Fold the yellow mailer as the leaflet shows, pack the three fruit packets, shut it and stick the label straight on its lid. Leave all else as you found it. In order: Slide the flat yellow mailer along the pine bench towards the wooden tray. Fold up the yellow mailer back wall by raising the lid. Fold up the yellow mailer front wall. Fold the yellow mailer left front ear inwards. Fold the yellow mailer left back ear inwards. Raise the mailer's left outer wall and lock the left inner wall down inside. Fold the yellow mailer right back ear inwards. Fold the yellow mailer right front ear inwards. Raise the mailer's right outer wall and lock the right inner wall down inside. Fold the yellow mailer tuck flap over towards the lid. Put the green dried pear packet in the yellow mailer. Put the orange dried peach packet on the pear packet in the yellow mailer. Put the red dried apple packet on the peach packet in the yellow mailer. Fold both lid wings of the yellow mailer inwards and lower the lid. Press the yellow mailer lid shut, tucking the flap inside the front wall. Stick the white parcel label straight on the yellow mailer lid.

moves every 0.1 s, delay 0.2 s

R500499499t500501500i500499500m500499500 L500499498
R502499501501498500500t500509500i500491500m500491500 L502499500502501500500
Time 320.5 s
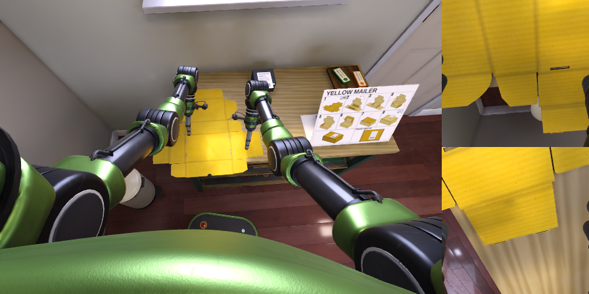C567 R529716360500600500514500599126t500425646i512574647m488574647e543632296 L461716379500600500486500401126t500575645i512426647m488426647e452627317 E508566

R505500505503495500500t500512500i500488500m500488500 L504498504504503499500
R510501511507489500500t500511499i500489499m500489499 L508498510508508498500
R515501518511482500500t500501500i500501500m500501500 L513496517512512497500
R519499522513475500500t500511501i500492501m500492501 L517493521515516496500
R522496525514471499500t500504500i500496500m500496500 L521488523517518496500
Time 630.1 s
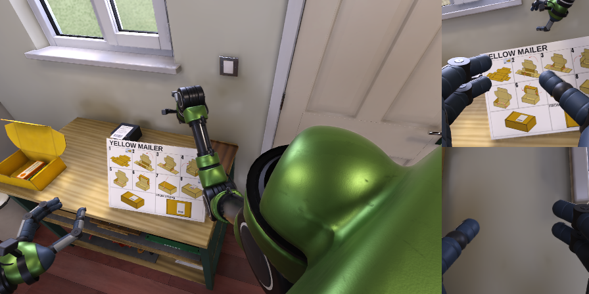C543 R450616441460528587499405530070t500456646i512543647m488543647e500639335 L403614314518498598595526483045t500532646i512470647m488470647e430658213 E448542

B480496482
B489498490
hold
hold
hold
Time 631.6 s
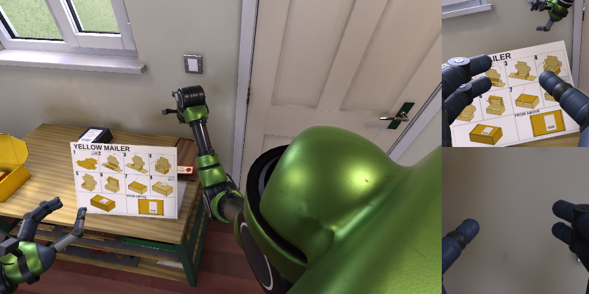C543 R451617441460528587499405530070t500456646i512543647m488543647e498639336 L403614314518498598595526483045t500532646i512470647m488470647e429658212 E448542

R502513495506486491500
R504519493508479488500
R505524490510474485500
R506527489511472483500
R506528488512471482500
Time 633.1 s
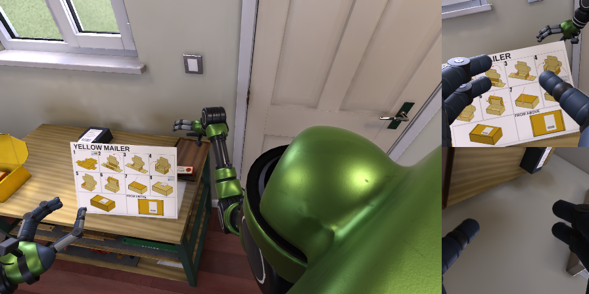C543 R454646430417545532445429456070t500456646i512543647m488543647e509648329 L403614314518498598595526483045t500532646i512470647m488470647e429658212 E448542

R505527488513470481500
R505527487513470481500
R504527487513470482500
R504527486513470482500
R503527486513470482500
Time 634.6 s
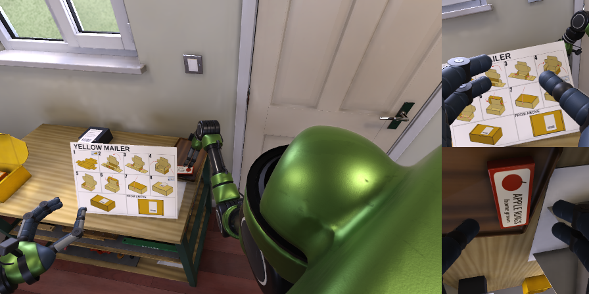C543 R459676417455588487503487401070t500456646i512543647m488543647e507649327 L403614314518498598595526483045t500532646i512470647m488470647e429658212 E448542

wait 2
R494504498t500503500i500498500m500498500
R487510496500501500500t500513499i500491499m500490499
R480517495500502500500t500503500i500498500m500497500
R477521494t500514497i500488498m500488498
R482523495501502500500t500496500i500501500m500502500
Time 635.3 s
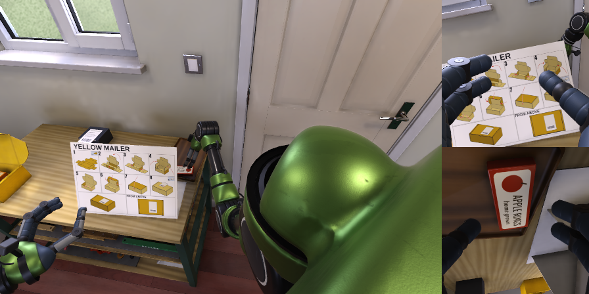C543 R456678417455588487502486401057t500464645i512538647m488537646e506649326 L403614314518498598595526483045t500532646i512470647m488470647e429658212 E448542

R488522496
R495521498
R499518499
R500515500
R501512501
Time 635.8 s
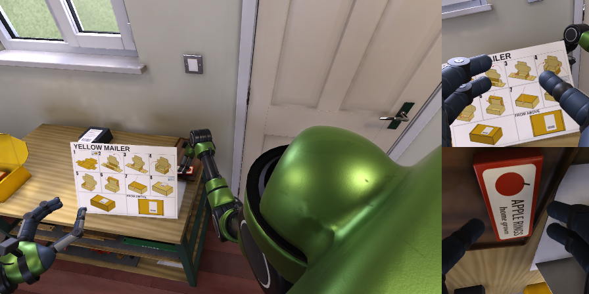C543 R451687416455588488501487401061t500460645i512538647m488539646e505650324 L403614314518498598595526483045t500532646i512470647m488470647e429658212 E448542

R501509502
R501507502
hold
hold
hold
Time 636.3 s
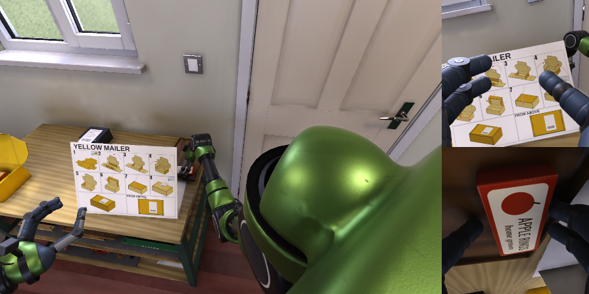C543 R451691417454588488501487401061t500461645i512539647m488539646e505650324 L403614314518498598595526483045t500532646i512470647m488470647e429658212 E448542

hold
R500502498499500500500
R500501498t500505500i500495500m500492500
R500501497500500500500m500490500
R500500496501500500500i500495500m500495500
R500499495502501500500t500505500i500495500m500495500
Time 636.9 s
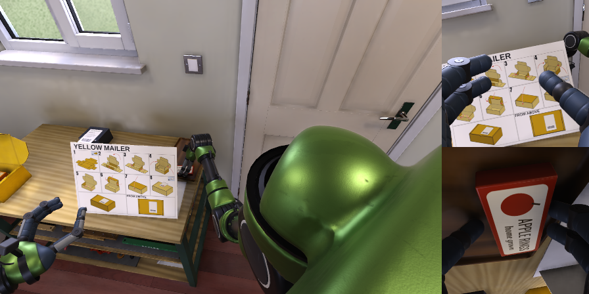C543 R451691417454588489501488401055t500463645i512536647m488534646e505650324 L403614314518498598595526483045t500532646i512470647m488470647e429658213 E448542

R500499495502501500500t500505500i500495500
Rt500500501i500499500m500499500
Rt500503499i500497499m500498499
Rt500508499i500494499m500495499
Rt500511498i500493499m500494499
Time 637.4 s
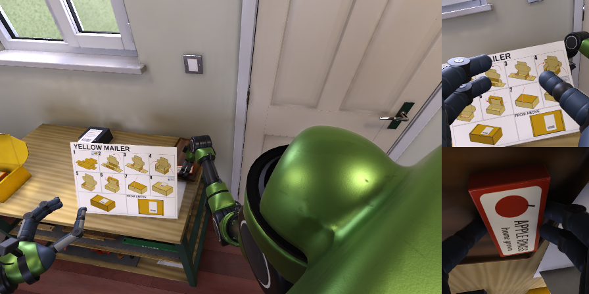C543 R451691416454588491500490400050t500465646i512533647m488530646e505651322 L403614314518498598595526483045t500532646i512470647m488470647e429658212 E448542

hold
Rt500510498i500490498m500494499
R501496500i500489498
R502492501
R504483504
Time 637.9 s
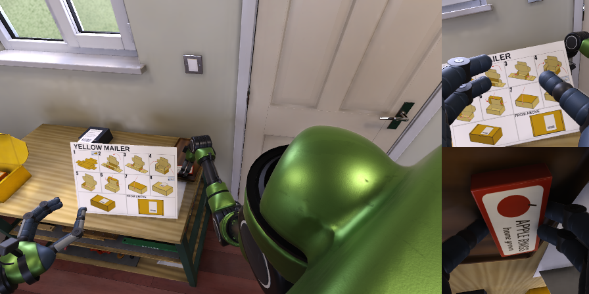C543 R451691416454588491500490401046t500468645i512533647m488528646e505651322 L403614314518498598595526483045t500532646i512470647m488470647e429658212 E448542

R507474507501501500500
R511461512501504500500
R514451517501507500500
R518440520502510500500
R520433521502512499500
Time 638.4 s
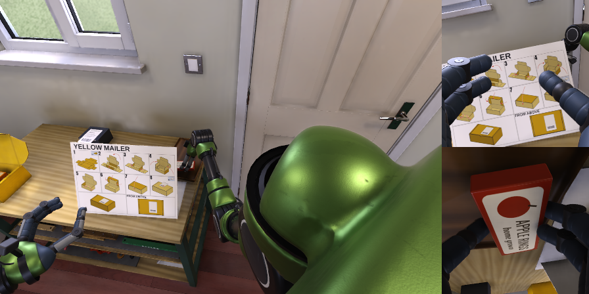C543 R454681420454588493496491401046t500468645i512533647m488528646e505649326 L403614314518498598595526483045t500532646i512470647m488470647e429658212 E448542

R519427519503514499500
R518424516503514499500
R516422511502515499500
R513421507502515498500
R510422502501515499500
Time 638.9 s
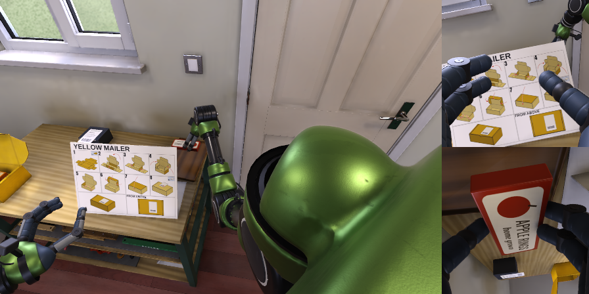C543 R462653428455589505478494403046t500468645i512533647m488528646e504643334 L403614314518498598595526483045t500532646i512470647m488470647e429658212 E448542

R507426499501514499500
R506438497501512500500
R504453496501509500500
R502471496
hold
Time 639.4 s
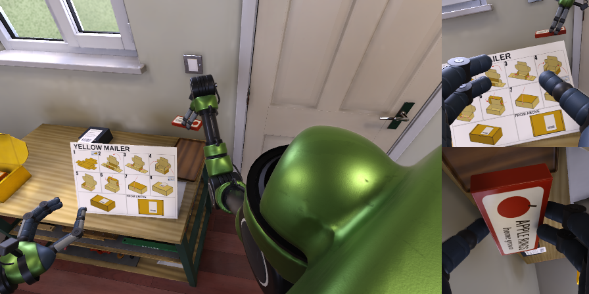C543 R465626428457589515461496408046t500468645i512533647m488528646e501633343 L403614314518498598595526483045t500532646i512470647m488470647e429658212 E448542

hold
hold
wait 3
R501500498
hold
hold
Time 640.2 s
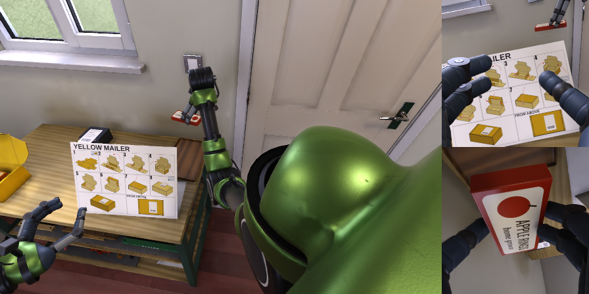C543 R465622428458589515459496409046t500468645i512533647m488528646e500632344 L403614314518498598595526483045t500532646i512470647m488470647e429658212 E448542

hold
hold
B503500503
B508502507
R499499499 B516503513
B523505519
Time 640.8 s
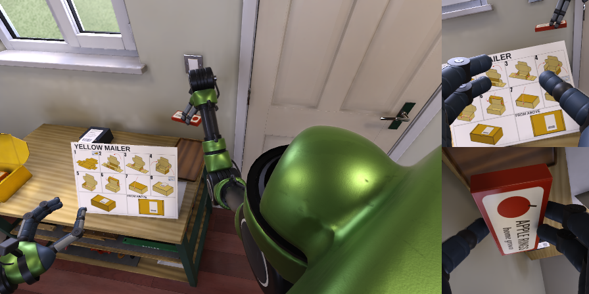C543 R465622428457589515459496409046t500468645i512533647m488528646e499632345 L403614314518498598595526483045t500532646i512470647m488470647e428659213 E448542

B529506526
B534507531
B540508535
B545509539
B549511544
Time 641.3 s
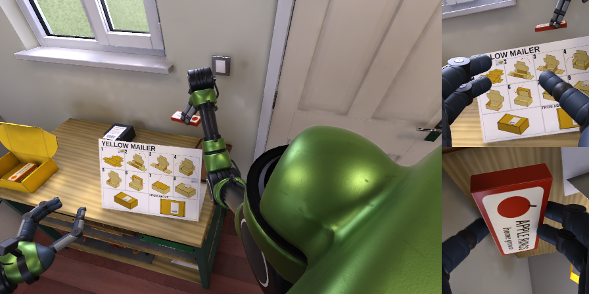C543 R465622428457589515459496409046t500468645i512533647m488528646e499632344 L403614314518498598595526483045t500532646i512470647m488470647e428658212 E448542

B553512547
B556513549
B558513551
B559514553
B559514554
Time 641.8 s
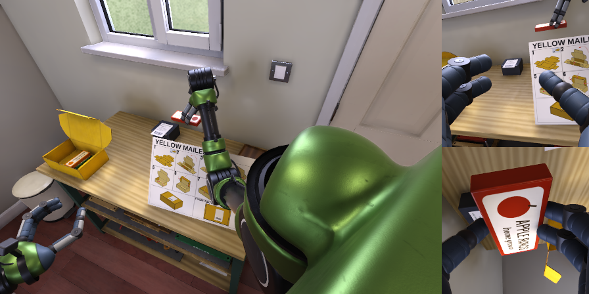C543 R465623428458589515459496409046t500468645i512533647m488528646e500632344 L403614314518498598595526483045t500532646i512470647m488470647e429658212 E448542

B559514553
B558513552
B557513551
B555512549
B551511545
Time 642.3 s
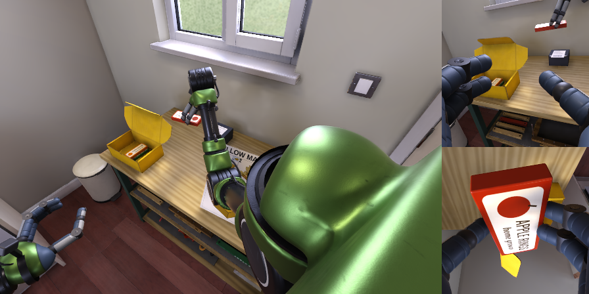C543 R465623428458589515459496409046t500468645i512533647m488528646e500632344 L403614314518498598595526483045t500532646i512470647m488470647e429658212 E448542

B547510542
B543510538
B538508534
B532506528
B526505523
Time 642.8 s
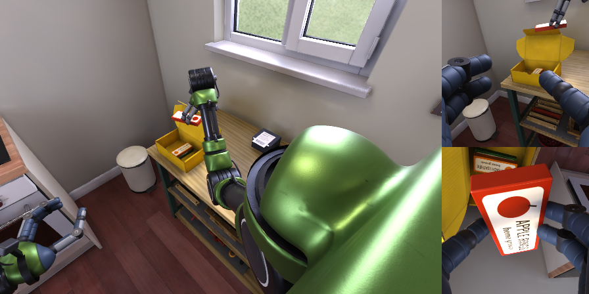C543 R466623428458589515459496409046t500468645i512533647m488528646e501632344 L404614313518498598595526483045t500532646i512470647m488470647e429659212 E448542

B519504517
Ri500489498m500496500 B512503511
B506501505
hold
hold
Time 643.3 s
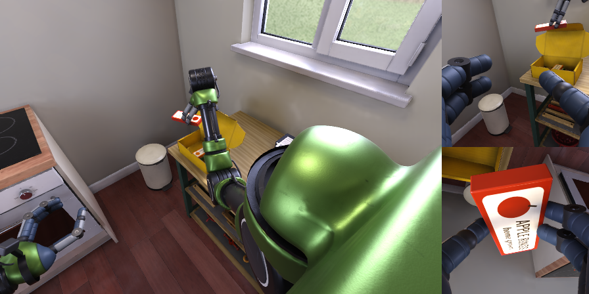C543 R466622428458589515459496409046t500468645i512533647m488528646e501632344 L404614314518498598595526483045t500532646i512470647m488470647e430659212 E448542

hold
hold
hold
hold
hold
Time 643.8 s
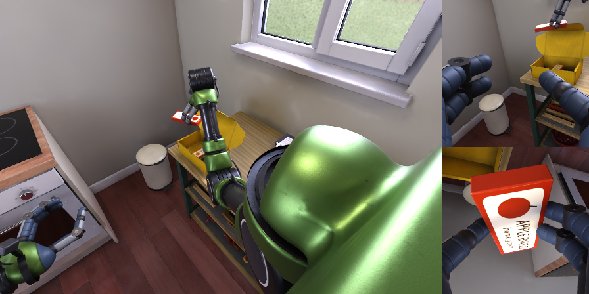C543 R465623428458589515459496409046t500468645i512533647m488528647e500632344 L403614314518498598595526483045t500532646i512470647m488470647e429658212 E448542

hold
R501508501500502500500
R502520504500504501500
R506540510499508501500
R510556516499512502500
R516569521499515503500
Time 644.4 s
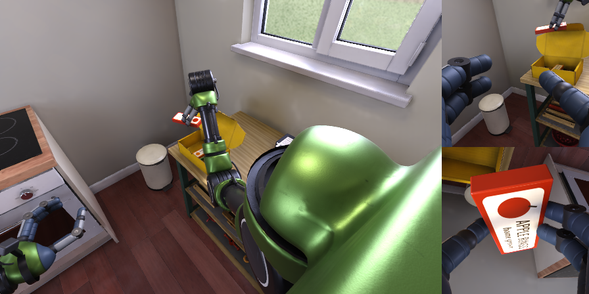C543 R466628430458589517456495410046t500468645i512533647m488528647e501634342 L403614314518498598595526483045t500532646i512470647m488470647e429658212 E448542

R520575523500517503500
R523577523500518504500
R523576522501517504500
R520570517501514503500
R515562512501510502500
